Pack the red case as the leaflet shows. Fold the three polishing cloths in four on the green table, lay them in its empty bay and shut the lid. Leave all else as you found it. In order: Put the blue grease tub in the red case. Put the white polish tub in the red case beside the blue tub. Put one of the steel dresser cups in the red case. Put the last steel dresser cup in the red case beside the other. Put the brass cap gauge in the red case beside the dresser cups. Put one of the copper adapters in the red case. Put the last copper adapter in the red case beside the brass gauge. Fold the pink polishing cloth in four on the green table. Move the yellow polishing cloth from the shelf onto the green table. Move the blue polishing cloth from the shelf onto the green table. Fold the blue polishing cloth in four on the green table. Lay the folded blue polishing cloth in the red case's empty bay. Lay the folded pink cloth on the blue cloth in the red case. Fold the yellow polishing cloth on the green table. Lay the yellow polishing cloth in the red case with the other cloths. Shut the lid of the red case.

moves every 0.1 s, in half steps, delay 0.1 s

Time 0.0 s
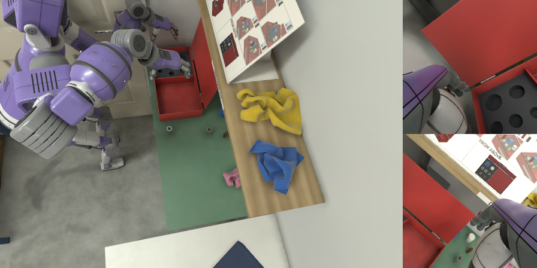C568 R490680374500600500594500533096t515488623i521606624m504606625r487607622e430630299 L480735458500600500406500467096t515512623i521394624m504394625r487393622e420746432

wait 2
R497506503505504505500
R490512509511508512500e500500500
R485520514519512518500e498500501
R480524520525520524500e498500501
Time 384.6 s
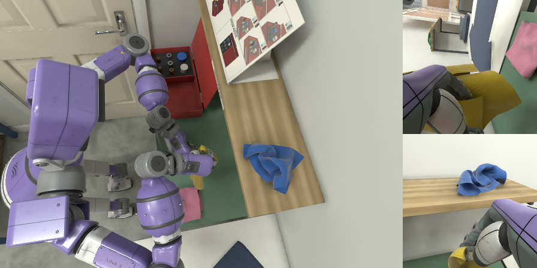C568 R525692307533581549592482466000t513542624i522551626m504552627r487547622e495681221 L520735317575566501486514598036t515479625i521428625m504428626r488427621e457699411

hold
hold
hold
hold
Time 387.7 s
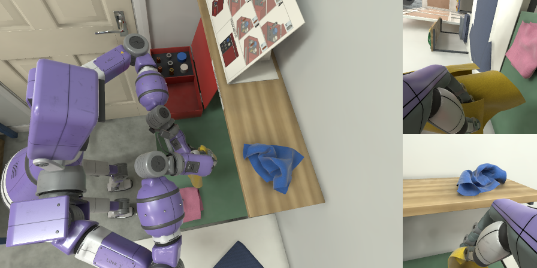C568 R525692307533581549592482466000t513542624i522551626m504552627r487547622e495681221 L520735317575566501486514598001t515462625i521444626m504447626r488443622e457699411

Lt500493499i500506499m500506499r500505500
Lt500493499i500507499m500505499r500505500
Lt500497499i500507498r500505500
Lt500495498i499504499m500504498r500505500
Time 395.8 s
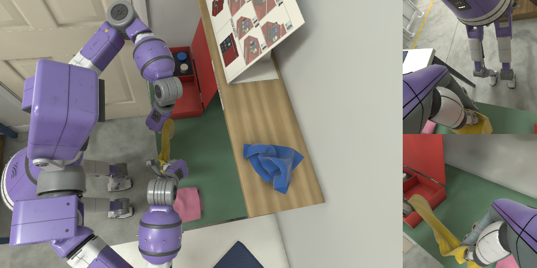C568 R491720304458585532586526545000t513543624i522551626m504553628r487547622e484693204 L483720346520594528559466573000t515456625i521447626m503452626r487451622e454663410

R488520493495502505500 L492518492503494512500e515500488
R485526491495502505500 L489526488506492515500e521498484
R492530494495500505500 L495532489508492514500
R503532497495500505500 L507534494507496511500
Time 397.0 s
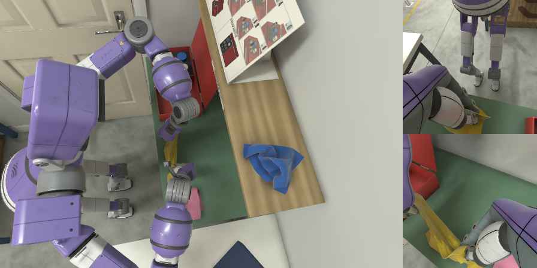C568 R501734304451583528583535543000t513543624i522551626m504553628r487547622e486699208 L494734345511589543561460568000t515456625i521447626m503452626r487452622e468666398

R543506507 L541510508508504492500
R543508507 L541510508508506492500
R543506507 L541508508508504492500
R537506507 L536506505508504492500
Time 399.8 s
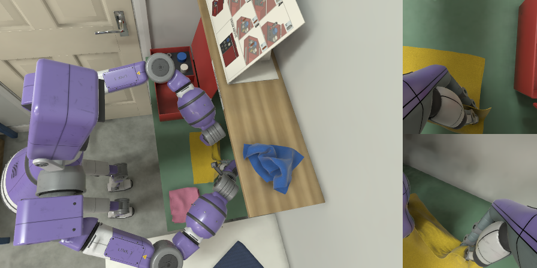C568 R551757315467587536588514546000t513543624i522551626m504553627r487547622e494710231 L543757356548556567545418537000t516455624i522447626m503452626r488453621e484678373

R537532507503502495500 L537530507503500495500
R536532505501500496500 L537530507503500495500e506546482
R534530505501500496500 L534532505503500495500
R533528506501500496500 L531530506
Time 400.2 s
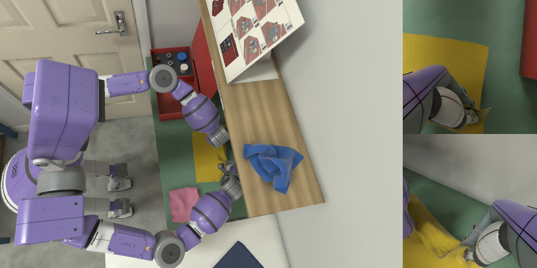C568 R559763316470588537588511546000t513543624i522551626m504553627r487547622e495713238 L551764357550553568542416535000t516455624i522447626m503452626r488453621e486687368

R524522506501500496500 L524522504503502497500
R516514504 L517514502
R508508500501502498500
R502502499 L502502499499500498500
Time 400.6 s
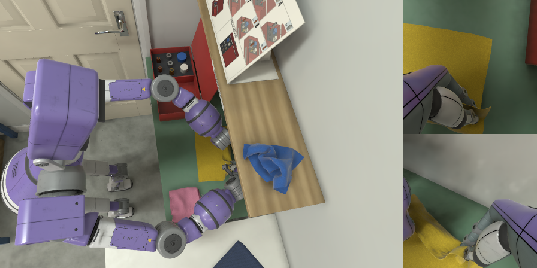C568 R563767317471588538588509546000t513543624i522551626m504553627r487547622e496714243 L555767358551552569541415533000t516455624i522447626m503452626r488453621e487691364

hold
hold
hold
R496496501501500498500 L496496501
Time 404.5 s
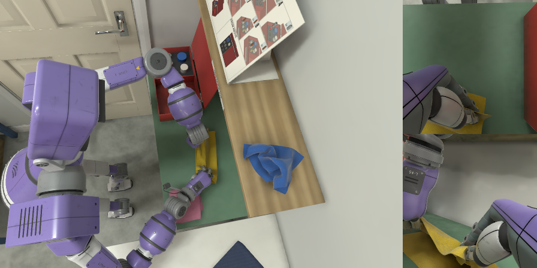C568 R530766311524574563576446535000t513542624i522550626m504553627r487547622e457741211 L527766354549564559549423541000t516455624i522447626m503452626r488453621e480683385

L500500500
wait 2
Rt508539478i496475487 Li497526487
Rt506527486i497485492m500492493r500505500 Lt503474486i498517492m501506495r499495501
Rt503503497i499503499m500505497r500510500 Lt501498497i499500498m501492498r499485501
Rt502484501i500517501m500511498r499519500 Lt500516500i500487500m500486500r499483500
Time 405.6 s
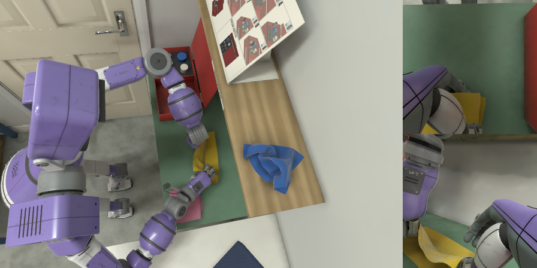C568 R530766311524574563576446535031t515523624i521570625m504570625r488567622e457741211 L527766354549564559549423541029t515475624i521431625m504432625r487433621e480683385

Ri500499501m500499501 Li500502500
Lt500499500
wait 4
R500498494498500501500 L494498502
R498494486 L488496501
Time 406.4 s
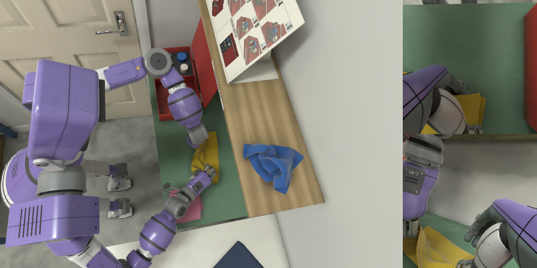C568 R530766311524574563577446535029t515524624i521569626m504569626r488569622e457741210 L527766354549564559549423541026t515474624i521433625m504432625r487432621e480683385

R497488474496500501500 L482494501499500502500e496488507
R495486464494498502500 L476490502
R496484460492498502500 L472486503497498503500
R496480462490496503500 L468484504493496506500
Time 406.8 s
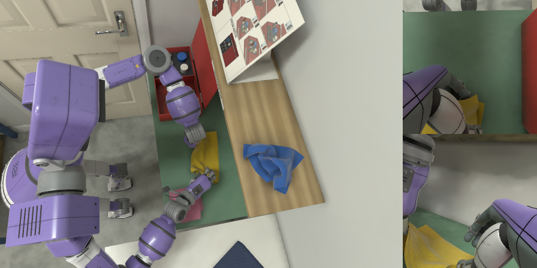C568 R529764303523577560577448538029t515524624i521569626m504569626r488569622e458735204 L522764355548565559550425543026t515474624i521433625m504432625r487432621e478680388

R499478471488492503500 L472478503487492507500
R499476480488490503500 L476474504481486507500
R500472485488488501500 L476472504477480508500
R501470489486484502500 L477470506476478510500
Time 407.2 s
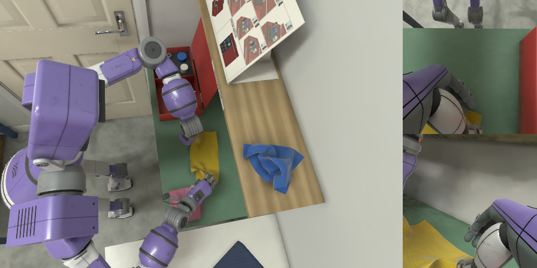C568 R528758298518582554575453547029t515524624i521569626m504569626r488569622e463722197 L515759355539575554549434556026t515474624i521433625m504432625r487432621e473678396

R501472489486484502500 L479468506476478510500
R501472489488486501500 L479468507476478510500
R500474492488486501500e527434493 L479470506478480510500
R500474492488486501500 L481472505479482507500
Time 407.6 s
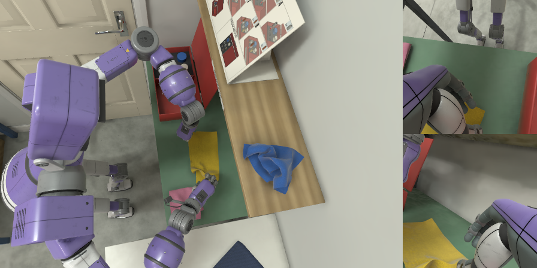C568 R528754296512587549570458558029t515524624i521569626m504569626r488569622e469708195 L511754356526585546544447572026t515474624i521433625m504432625r487432621e466678404

R500480492490490503500 L485478504483486506500
R501488496494494502500 L490488503489490505500
L496494501
R500498500
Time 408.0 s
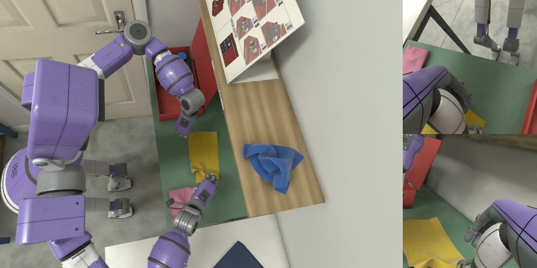C568 R528750295508589544566462565029t515524624i521569626m504569626r488569622e472702194 L508750357519590538539457582026t515474624i521433625m504432625r487432621e462678407

hold
hold
hold
R506504507496496501500t500495500i500506499m500506499r500506500 L503502497496498501500t500506500i500494500m500494500r500494500
R512506513494490500500t500489500i500511499m500511499r500511500 L506506492494494502500t500512500i500488500m500488500r500488500
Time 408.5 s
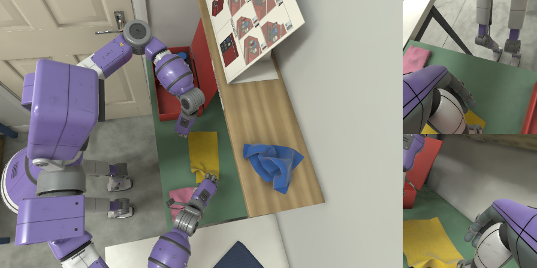C568 R529750295507590543565463567035t515522624i521572625m504572625r488573622e473702195 L508750356518591537538459583033t515477624i521429625m504429625r487429621e462678407

R519508524490484501500t500485500i500516500m500516500r500516500 L511510487490492501500t500516500i500484500m500484500r500484500
R527512532485480500500t500483500i500517500m500517500r500515500 L515512479484490500500t500517500i500483500m500483500r500484500e505510497
R530514538481476499500t500487500i500512500m500512500r500512500 L519514477482488501500t500513500i500487500m500488500r500487500
R531514539481474499500i500506500 L520516474482488501500
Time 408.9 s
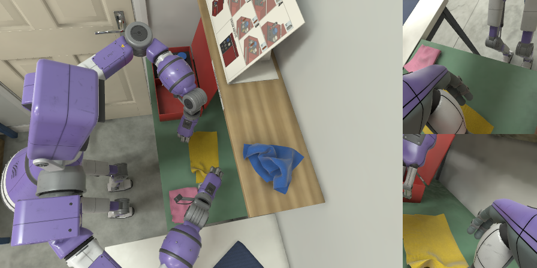C568 R534753301502594534555470578070t515505624i521590625m504590625r488589622e482699203 L511753352515594530533467589069t515495624i521411625m504411626r487411622e463680407

R533514541481474499500 L520516472482488501500
R531516541481474499500 L520516474480488501500
R530516544483474498500 L520516474479486499500
R528518542483474498500e536504573 L522520472481486499500
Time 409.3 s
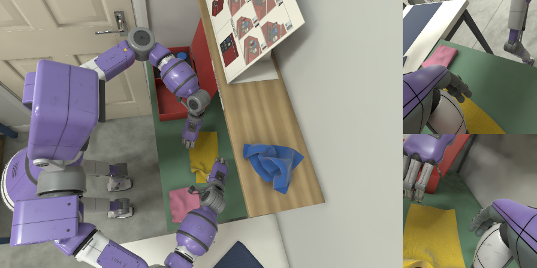C568 R540756309497598521538481591075t515501624i521592625m504592625r488592622e492700218 L515756346512598517524481595074t515498624i521408625m504409625r487408621e465686406

R520522544484474496500e532504574 L525524469483486498500
R514526546486474493500e525508572 L528528466484484496500
R508530547488474493500 L531530461484484496500
R504530548488476495500 L533530460486484495500
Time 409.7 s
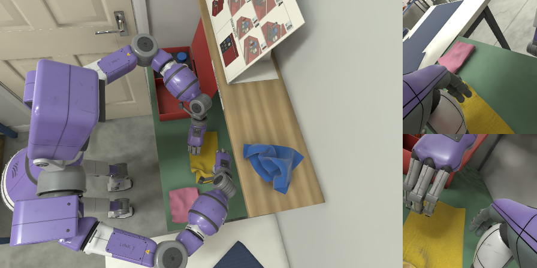C568 R544763320497600509517492598075t515501624i521592625m504592625r488592622e498702234 L522763337512599505511493599074t515498624i521408625m504409625r487408621e467691403

R504532547488476495500 L533532460486484495500
R502532541490478494500 L530532465488484495500e513522480
R502532532493484496500 L522532474490488494500
R501528520495490497500 L514528482495494495500
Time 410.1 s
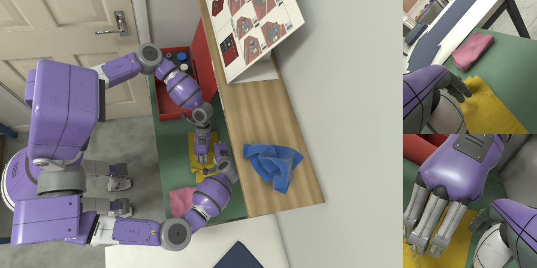C568 R545769327499600502503498600075t515501624i521592625m504592625r488592622e499705249 L527769330514599499502500600074t515498624i521408625m504409625r487408621e470697398

R499528511 L506528490498496499500
R501524504499498498500 L501524498
R502518499 L500518500
R500512500 L500512500
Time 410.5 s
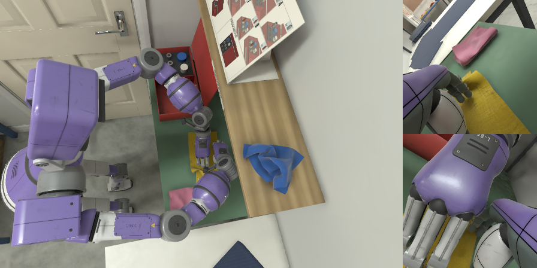C568 R545774328499600501500499600075t515501624i521592625m504592625r488592622e499708252 L528774329515599498500502600074t515498624i521408625m504409625r487408621e470701397

R500506500 L500506500
hold
R500500500
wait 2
R500502500 L500502500
R500504500 L500504500
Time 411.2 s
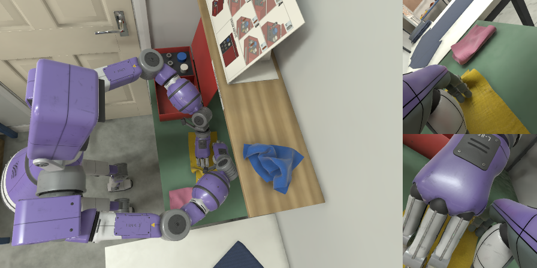C568 R545775328499600501500499600075t515501624i521592625m504592625r488592622e499709252 L528775329515599498500502600074t515498624i521408625m504409625r487408621e470701397

R500506500 L500506500
R500506500 L500506500499502498500
R500506500 L499508498
R502506499 L500508500
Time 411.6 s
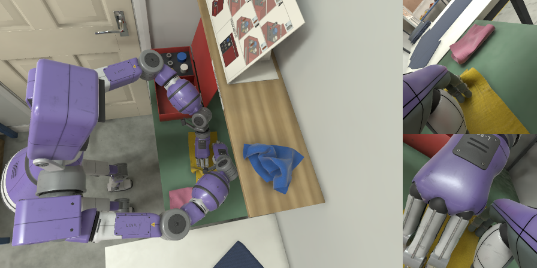C568 R545776328500600501500499600075t515501624i521592625m504592625r488592622e498710253 L528776329516599498501502600074t515498624i521408625m504409625r487408621e470702396

R502508499 L500508500
R500508500502502499500 L500508500
R500500500500500500500t500501500 L500500500
hold
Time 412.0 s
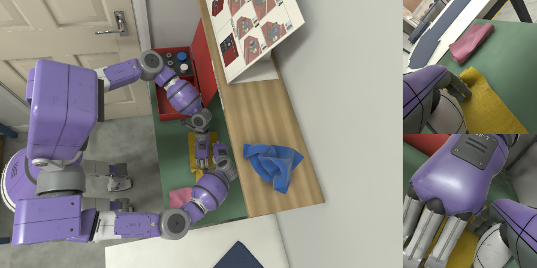C568 R545777328500600501501499600075t515501624i521592625m504592625r488592622e498710253 L528777329516599498501502600075t515498624i521408625m504409625r487408621e470703396

hold
hold
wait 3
R500502500 L500502500
R498506501 L500506500
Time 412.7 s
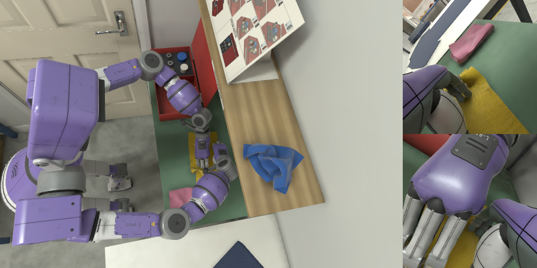C568 R545777328500600501500499600075t515501624i521592625m504592625r488592622e498710253 L528777329516599498501502600075t515498624i521408625m504409625r487408621e470703396

R498508501
R500510500502500499500 L501508502
hold
Rt501502501
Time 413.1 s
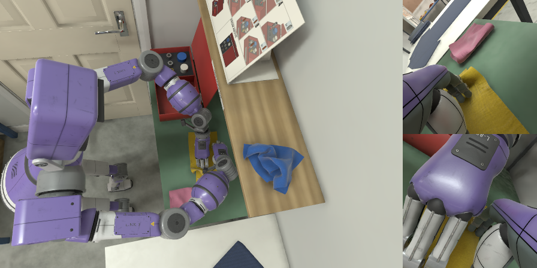C568 R545777329500600502500498600076t515500624i521592625m504592625r488592622e498710253 L528777329516599498501502600075t515498624i521408625m504409625r487408621e470703396

R499508498500500500500t501503501
hold
hold
Rt501504500i500496500m500496500r500498500 Lt500496500i500504500m500503500r500504500
Rt500505500i500495500m500495500r500496500 Lt500494500i500505500m500505500r500505500
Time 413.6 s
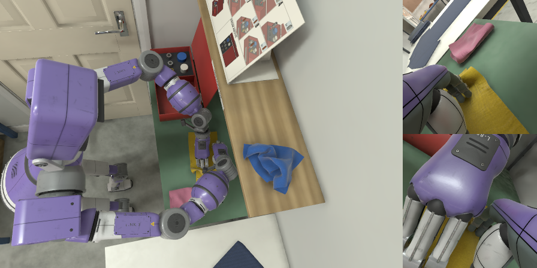C568 R545777329500600501501499600075t515501624i521592625m504591625r488592622e498710253 L528777329516599498501502600075t515498624i521408625m504409625r487408621e470703396

Ri500495500m500495500 Li500506500r500505500
Rt500506500i500495500m500495500r500496500 Lt501494500i500506500m500505500r500505500
Ri500495500m500495500r500496500 Lt501494500i500506500m500505499r500505500
Rt500506500i500495500m500495500r500496500 Lt501494501i500506501m500505500r500505500
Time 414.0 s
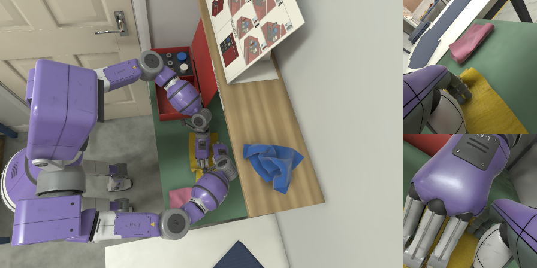C568 R545777329500600501501499600066t514503624i521584625m504584625r488586622e498710253 L528777329516599498501502600064t514494624i521413625m504416625r487416621e470703396

R500510500t501507500i500495500m500495500r500496500 L500508500t501494500i500506500m500505500r500505500
Ri500495500m500495500r500495500 Lm500505500r500505500
R500508500t501507500i500495500m500495500r500495500 L501510502t501495500i500505500m500505500r500505500
Rt500507500i500495500m500495500r500495500 Lt501495500i500505500m500505500r500505500
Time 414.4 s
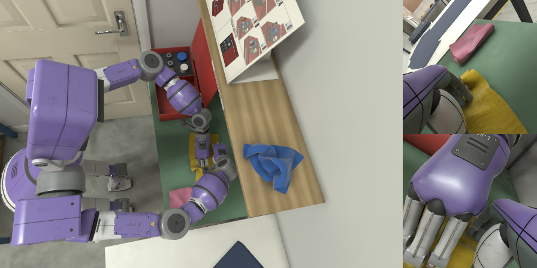C568 R545777329500600501501499600057t515506624i521579625m504578625r488580622e498710253 L528777328516599498501502600055t514490624i521417625m504423625r487422621e470703396

Rt500507500i500495500m500495500r500495500 Lt501494500i500506500m500505500r500505500
Rt500507500i500495500m500495500r500494500 Lm500505500r500505500
Rt500507501i500495500m500495500r500494500 L498508501t501495500i500505500m500505500r500505500
R499510498i500495500m500496500r500494499 Lt501495500m500505500r500505500
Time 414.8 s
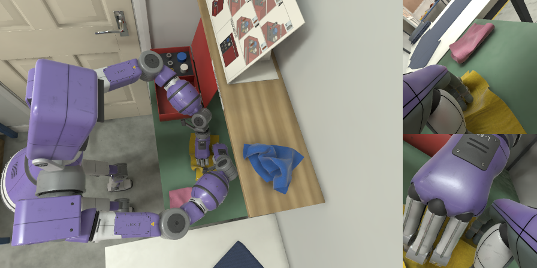C568 R545777329500600501501499600047t514510624i521574625m504572625r488574622e498710253 L528777328516599498501502600048t514487624i520421625m504428625r487427621e470703396

Rt501506500i500495500m500496500r500494499 L501508502t501495500i501505500m500505500r500505500
Rt501506500i500495500m500496500r500495500 Lt501495500m500505500r500505500
R500508500t501507500i500495500m500496500r500496500 L501510502t500495500i501504500m500505500r500505500
Rt500507500i500495500m500496500r500496500 Lt500495500i500504500m500505500r500505500
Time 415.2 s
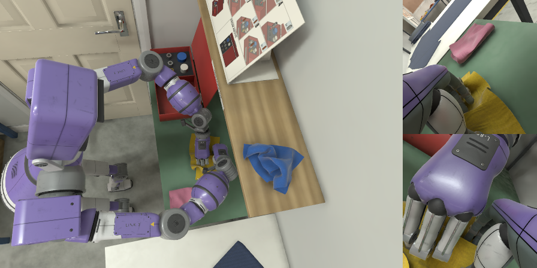C568 R545777328500600501501499600039t515513624i521568625m504567625r488567622e498710253 L528777328516599498501502600038t515483624i521424625m504435625r487434621e470703396

Rt500507500i500495500m500496500r500495500 Lt500495500i500504500m500505500r500505500
Rt500507500i500495500m500495500r500495500 L499508502t501494500i500504500m500505500r500505500
R498510501t501507500i500495500m500495500r500495500 Lt501494500i500504500m500505500r500505500
Rt501507500i500494500m500495500r500495500 Lt501494500i500504500m500505500r500505500
